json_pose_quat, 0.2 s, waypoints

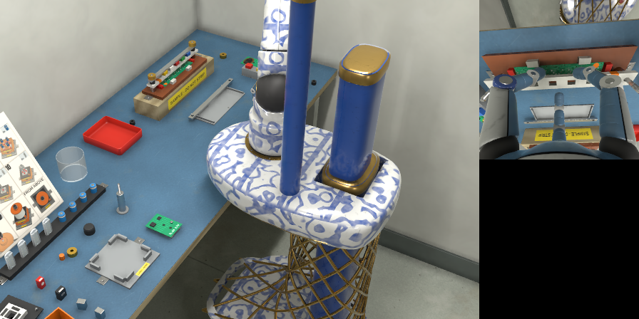R 217 -280 58, 7 1 -100, 56 83 4, 50, tips 0 -33 146, 29 17 146, -29 17 146. Base. Camera -530 1265 1275, 37 -67 -64, -87 -48 0
{"arm": {"position": [0.217, -0.280, 0.058], "rotation": [0.032, 0.291, 0.956, 0.013], "gripper": 0.050, "thumb": [0.000, -0.033, 0.146], "index": [0.029, 0.017, 0.146], "middle": [-0.029, 0.017, 0.146]}, "base": [0.000, 0.000, 0.000]}

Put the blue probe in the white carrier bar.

{"arm": {"position": [0.215, -0.282, 0.087], "rotation": [0.023, 0.403, 0.915, 0.013], "gripper": 0.043, "thumb": [0.000, -0.030, 0.146], "index": [0.025, 0.015, 0.146], "middle": [-0.026, 0.014, 0.147]}}
